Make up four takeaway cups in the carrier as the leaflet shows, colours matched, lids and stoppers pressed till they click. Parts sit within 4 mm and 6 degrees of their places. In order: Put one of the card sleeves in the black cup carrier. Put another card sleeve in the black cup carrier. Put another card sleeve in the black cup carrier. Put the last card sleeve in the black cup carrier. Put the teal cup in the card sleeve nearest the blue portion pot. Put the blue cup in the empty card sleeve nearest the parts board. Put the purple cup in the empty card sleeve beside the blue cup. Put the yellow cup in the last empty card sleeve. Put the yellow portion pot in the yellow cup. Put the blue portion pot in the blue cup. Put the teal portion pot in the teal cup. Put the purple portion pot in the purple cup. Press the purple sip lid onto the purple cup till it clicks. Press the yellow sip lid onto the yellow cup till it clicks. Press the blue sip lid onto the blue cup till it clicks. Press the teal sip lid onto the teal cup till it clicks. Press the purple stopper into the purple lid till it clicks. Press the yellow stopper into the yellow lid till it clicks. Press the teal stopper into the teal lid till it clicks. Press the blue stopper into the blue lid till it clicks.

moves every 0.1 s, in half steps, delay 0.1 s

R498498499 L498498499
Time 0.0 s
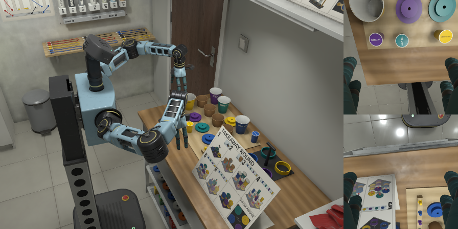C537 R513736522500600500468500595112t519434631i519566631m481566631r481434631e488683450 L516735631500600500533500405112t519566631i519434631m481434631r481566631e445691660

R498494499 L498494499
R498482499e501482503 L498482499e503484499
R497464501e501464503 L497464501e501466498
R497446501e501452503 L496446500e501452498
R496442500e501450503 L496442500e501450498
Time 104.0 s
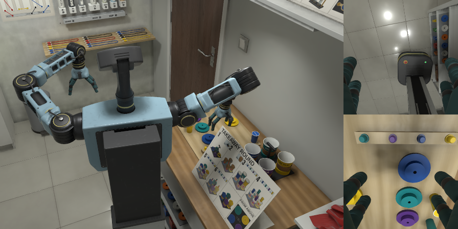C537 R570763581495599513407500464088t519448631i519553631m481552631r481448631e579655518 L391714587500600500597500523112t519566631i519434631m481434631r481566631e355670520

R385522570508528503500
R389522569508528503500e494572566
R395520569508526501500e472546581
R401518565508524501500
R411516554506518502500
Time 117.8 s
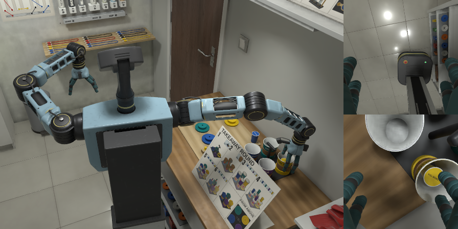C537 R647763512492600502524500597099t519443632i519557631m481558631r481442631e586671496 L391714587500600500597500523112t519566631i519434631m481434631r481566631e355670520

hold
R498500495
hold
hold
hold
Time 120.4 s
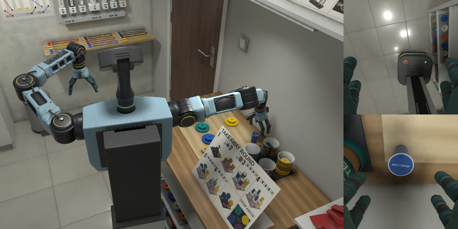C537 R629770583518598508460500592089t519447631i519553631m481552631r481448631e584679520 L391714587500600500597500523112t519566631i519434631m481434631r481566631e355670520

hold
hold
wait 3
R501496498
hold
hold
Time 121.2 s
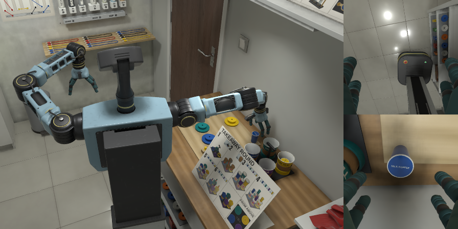C537 R630770583519598508460500592089t519447631i519553631m481552631r481448631e584680520 L391714587500600500597500523112t519566631i519434631m481434631r481566631e355670520

hold
R497518497t500505500i500495500m500494500r500506500
R497536497t500511500i500488500m500488500r500512500
R497542497t500511500m500488500r500512500
R499534496t500511500i500489500m500488500r500512500
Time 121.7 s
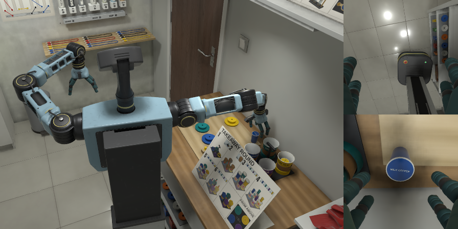C537 R630774583519598508460500592075t519455631i519546631m481545631r481455631e584682520 L391714587500600500597500523112t519566631i519434631m481434631r481566631e355670520

R499518497t500511500i500489500m500488500r500512500
R497508497t500512500i500488500m500488500r500512500
Rt500512500i500488500m500488500r500512500
Rt500505500i500489500m500495500r500505500
Rt500505500i500495500m500495500r500506500
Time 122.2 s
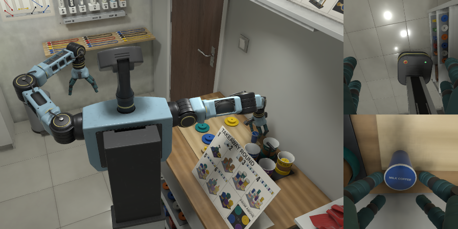C537 R629778583519598508460500592040t519472631i519528631m481528631r481472631e584686521 L391714587500600500597500523112t519566631i519434631m481434631r481566631e355670520

Rt500502499i500498499m500498499r500502499
R499484496
R498460493
R493434478t500501500
R482416455500502500500e497396471
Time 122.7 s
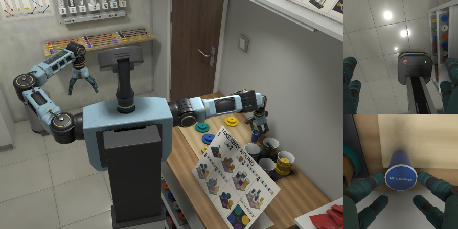C537 R629773582519598508460500592039t519473631i519528631m481525630r481474630e584680520 L391714587500600500597500523112t519566631i519434631m481434631r481566631e355670520

R474406429500506500500e489376458
R469404413500512500500
R467412400499514502500
R465424393499516504500
R463444388499516504500
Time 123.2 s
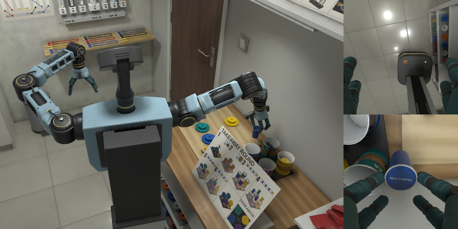C537 R624756567521597508465500594039t519473631i519528631m481526630r481474630e581658512 L391714587500600500597500523112t519566631i519434631m481434631r481566631e355670520

R462466385497516503500
R463486394497514501500
R469500413497512501500
R479504440499508502500
R488504466
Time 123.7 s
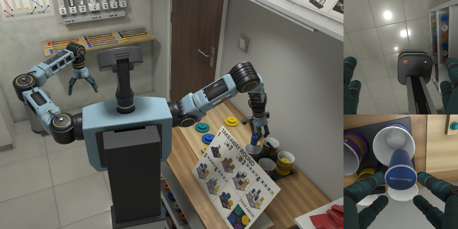C537 R617750545521598505476500597039t519473631i519528631m481525630r481474630e572641501 L391714587500600500597500523112t519566631i519434631m481434631r481566631e355670520

R495500485
hold
hold
hold
R499514497
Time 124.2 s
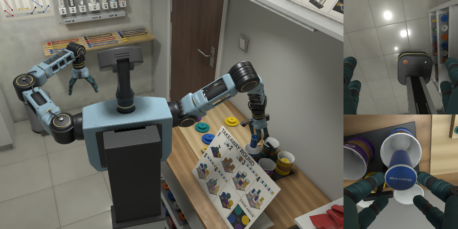C537 R616751543520598505476500597039t519473631i519528631m481525630r481474630e572641500 L391714587500600500597500523112t519566631i519434631m481434631r481566631e355670520

R499532497
R501552498e522528522
R500560500
R498562499
R497558497
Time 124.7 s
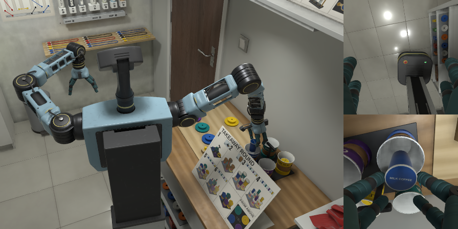C537 R617761544520598505476500597039t519473631i519528631m481525630r481474630e576646505 L391714587500600500597500523112t519566631i519434631m481434631r481566631e355670520

R497546497
R497532497
R499518497
hold
hold
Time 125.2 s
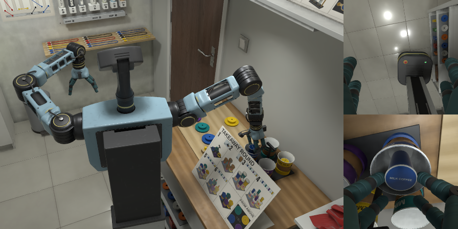C537 R616768543520598505476500597039t519473631i519528631m481525630r481474630e578650508 L391714587500600500597500523112t519566631i519434631m481434631r481566631e355670520

hold
Ri500499500
Rt500501500
Rt500499500i500501500m500501500r500499500
Rt500497500i500503500m500503500r500497500
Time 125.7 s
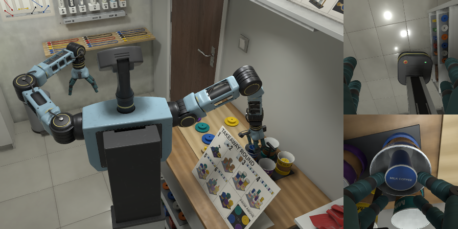C537 R616768543520598505476500597039t519473631i519528631m481526630r481474630e578650509 L391714587500600500597500523112t519566631i519434631m481434631r481566631e355670520

hold
Ri500501500
Rm500502500r500498500
hold
R499496497
R499488497
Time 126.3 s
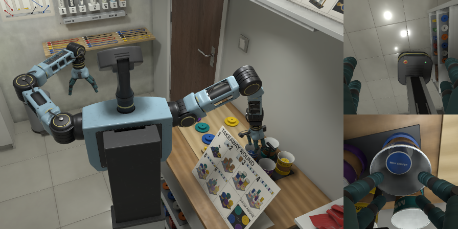C537 R616768543520598505476500597044t519470631i519530631m481529630r481471630e578650509 L391714587500600500597500523112t519566631i519434631m481434631r481566631e355670520

R499480497
R499472497
R499468497m500501501
R499474497r500499501
hold
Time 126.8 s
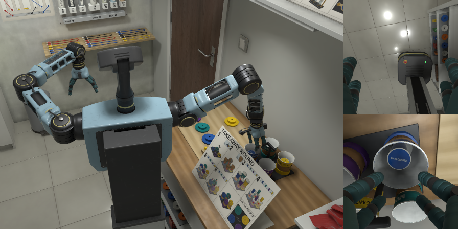C537 R616763543520598505476500597044t519470631i519530631m481530631r481470631e576647506 L391714587500600500597500523112t519566631i519434631m481434631r481566631e355670520

hold
hold
R492498499503492503500t500494500i500506500m500506500r500495500
R483496500505482504500t500482500i500518500m500518500r500483500
R477492500508470507500t500472500i500529500m500529500r500471500
R472492501510462508500t500474500i500528500m500529500r500471500
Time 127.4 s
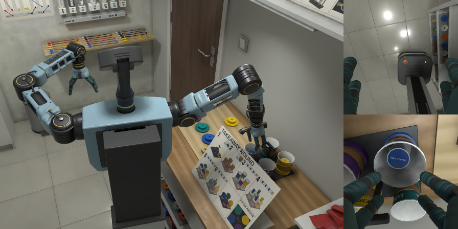C537 R615763544518598508470498595065t519459632i519540631m481540632r481460632e576647503 L391714587500600500597500523112t519566631i519434631m481434631r481566631e355670520

R473492499511458510500t500484500i500521499m500521499r500479499
R473492499511456512500t500490499
R475492500509454512500e510534429
R476494502508454513500
R476494502508454513500r500499500
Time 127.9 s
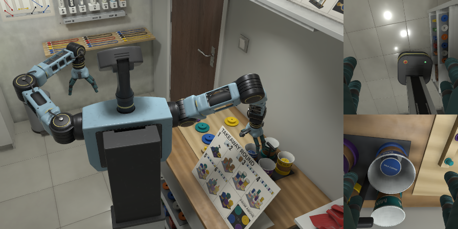C537 R609761544506598519442488581112t519434631i519566631m481566631r481435631e578652488 L391714587500600500597500523112t519566631i519434631m481434631r481566631e355670520

R476494502507454515500
R474494502505454515500
R474492502504456514500
R473492503504456514500
R473492503504458514500
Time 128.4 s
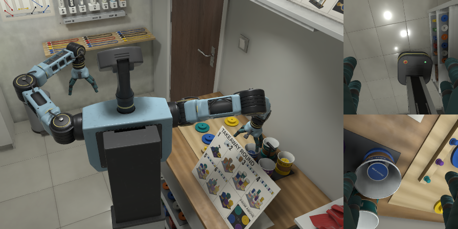C537 R603760545489597522421478557112t519434631i519566631m481566631r481434631e580659481 L391714587500600500597500523112t519566631i519434631m481434631r481566631e355670520

R476494502502466511500
R479494499501474509500
R485496499
hold
R496498499499498502500
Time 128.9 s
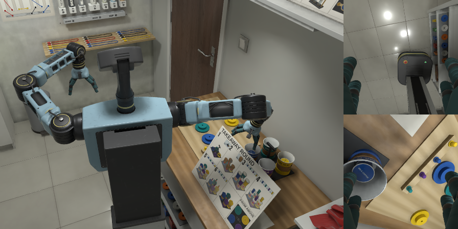C537 R599759546478595520412471539112t519434631i519566631m481566631r481434631e581662481 L391714587500600500597500523112t519566631i519434631m481434631r481566631e355670520

hold
hold
hold
R499516497
R499536497e510522508
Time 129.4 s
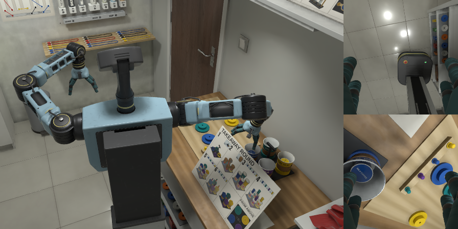C537 R599759546477595519412471538112t519434631i519566631m481566631r481434631e581662481 L391714587500600500597500523112t519566631i519434631m481434631r481566631e355670520

R499550497
R499552497
R499546497
R499534497501500498500
R500518500
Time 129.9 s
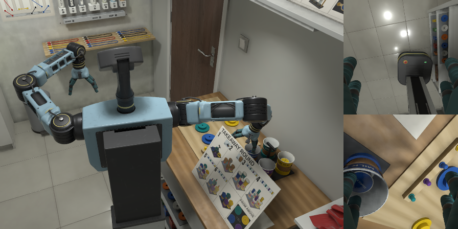C537 R599769546476595519412470538112t519434631i519566631m481566631r481434631e584668484 L391714587500600500597500523112t519566631i519434631m481434631r481566631e355670520

R499508502
R500500506
hold
R501498504
R500492500
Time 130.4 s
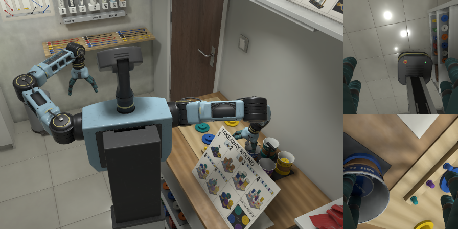C537 R599771547477595519412471538112t519434631i519566631m481566631r481434631e584668486 L391714587500600500597500523112t519566631i519434631m481434631r481566631e355670520

R498478499
R497460497
R497440497
R499430497
R499444497
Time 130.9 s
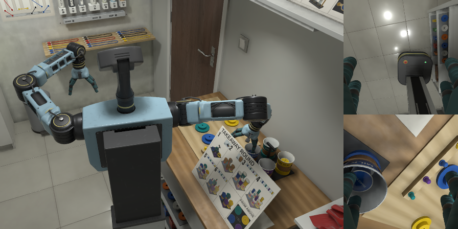C537 R599765547477595520412471538112t519434631i519566631m481566631r481434631e583665484 L391714587500600500597500523112t519566631i519434631m481434631r481566631e355670520

hold
hold
hold
hold
R481500517501496498500t500506500i500493500m500494500r500506500e504506508
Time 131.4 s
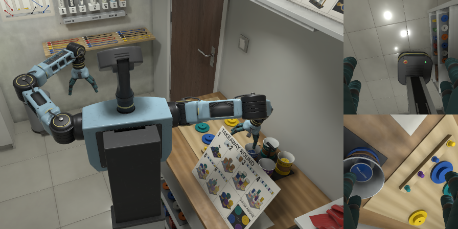C537 R599759547477595520412471538112t519434631i519566631m481566631r481434631e581662481 L391714587500600500597500523112t519566631i519434631m481434631r481566631e355670520

R459502539501494498500t500513500i500487500m500488500r500512500
R434506568499488496500t500512500i500488500m500488500r500511500
R420510584500484494500t500501500i500498500m500498500r500501500
R408512595501480492500t500501500i500498500m500498500r500502500
R404512600503478491500t500502500i500498500e517522574
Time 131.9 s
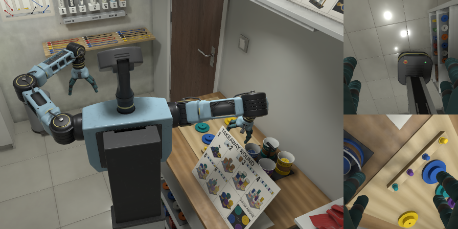C537 R589760559479596517409474531096t519444631i519556631m481556631r481443632e583663491 L391714587500600500597500523112t519566631i519434631m481434631r481566631e355670520

R402512599504476489500e515534577
R402510599504474489500e513548583
R402510599504474489500m500498500r500503500
R403510602504474489500t500501500i500498500m500499500r500501500
R403512602507472487500i500499500m500498500r500502500
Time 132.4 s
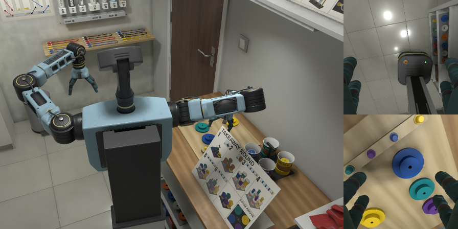C537 R570763579483597515403480515090t519447631i519553631m481554631r481446632e586670505 L391714587500600500597500523112t519566631i519434631m481434631r481566631e355670520

R404512600507472487500
R404512600507472487500
R404510600507472487500
R402510599508474488500
R402510599508474488500
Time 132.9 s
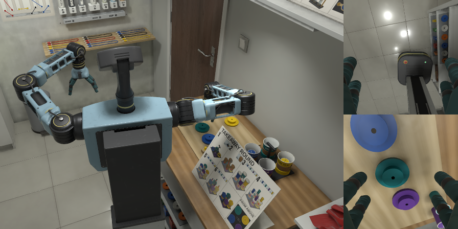C537 R550766601488598515401489494088t519448631i519552631m481553631r481447632e583689525 L391714587500600500597500523112t519566631i519434631m481434631r481566631e355670520

R402510599508476490500e425568599
R404512600508476490500
R404510598508478490500
R410510594507480492500
R424508577506484494500
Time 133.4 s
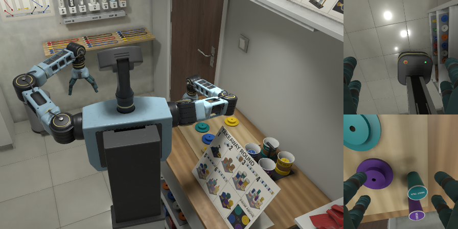C537 R529769623492598517403496476088t519448631i519552631m481553631r481447632e567704545 L391714587500600500597500523112t519566631i519434631m481434631r481566631e355670520

R442506556506488496500
R466502531
hold
hold
hold
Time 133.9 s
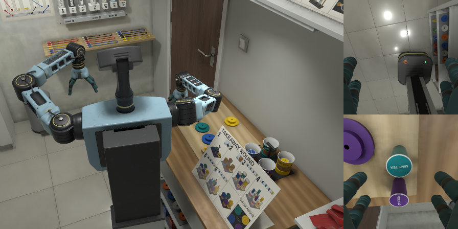C537 R517770635493598519405499468088t519448631i519552631m481553631r481447632e553707555 L391714587500600500597500523112t519566631i519434631m481434631r481566631e355670520

hold
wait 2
R501500498
R503500499
hold
hold
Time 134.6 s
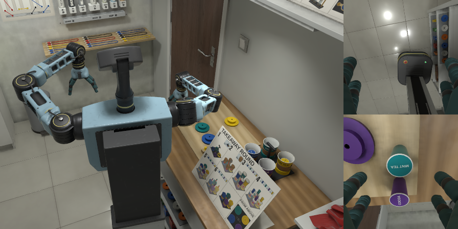C537 R518770635493598519405500468088t519448631i519552631m481553631r481447632e553707555 L391714587500600500597500523112t519566631i519434631m481434631r481566631e355670520

hold
R501516498t500506500i500494500m500495500r500505500
R501534498t500512500i500488500m500489500r500511500
R501542496t500512500i500488500m500489500
R499536496t500512500i500488500m500489500r500510500
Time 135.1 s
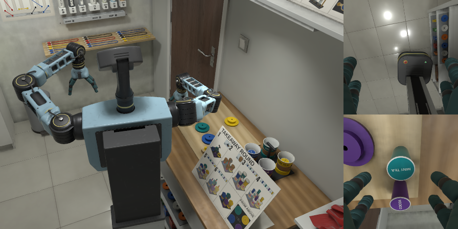C537 R518774636493598519405500468073t519456631i519545631m481546631r481454632e553708555 L391714587500600500597500523112t519566631i519434631m481434631r481566631e355670520

R499520497t500512500i500488500m500489500r500511500
Rt500512500i500488500m500489500r500511500
Rt500511500i500488500m500488500r500511500
Rt500505500i500495500m500489500r500512500
Rt500504500i500495500m500494500r500506500
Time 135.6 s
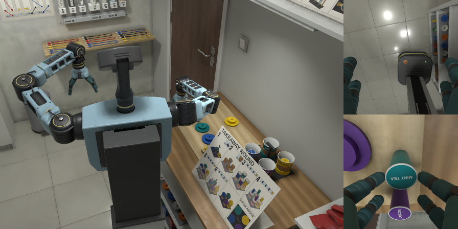C537 R518778636493598519405500468039t519473631i519529631m481529632r481470632e552709555 L391714587500600500597500523112t519566631i519434631m481434631r481566631e355670520

R501494496t500501500i500499500m500498500
R502472494t500502499i500498499m500499499r500500499
R510448491
R534430476500504500500
R563428459500510500500t500501500
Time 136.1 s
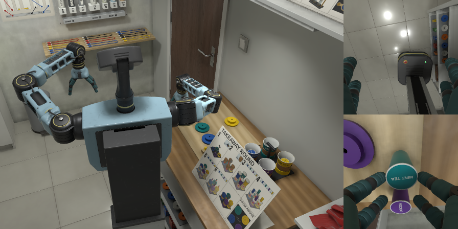C537 R519773635493598520405500468039t519474631i519529631m481526631r481473631e553708555 L391714587500600500597500523112t519566631i519434631m481434631r481566631e355670520

R591442441500516500500
R607462429500518500500
R615478426500520500500
R617482424498522499500
R617484424497524501500
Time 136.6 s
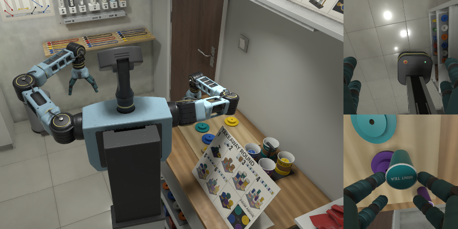C537 R542763621497598522402501482039t519474631i519529631m481525631r481473631e574699539 L391714587500600500597500523112t519566631i519434631m481434631r481566631e355670520

R617482424497526501500
R617482424499528502500
R618482423498528499500
R618482423498528499500
R618482423498528499500
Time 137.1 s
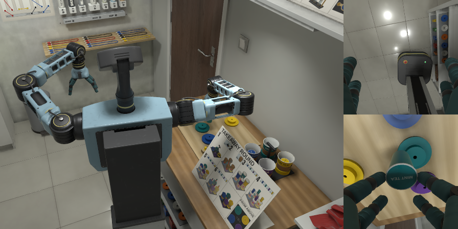C537 R567760605500598521400500502039t519474631i519529631m481525631r481473631e584685521 L391714587500600500597500523112t519566631i519434631m481434631r481566631e355670520

R617482424500530500500
R617482424500530500500
R617482424498530499500e503454442
R615482426498528499500
R615482426498528499500
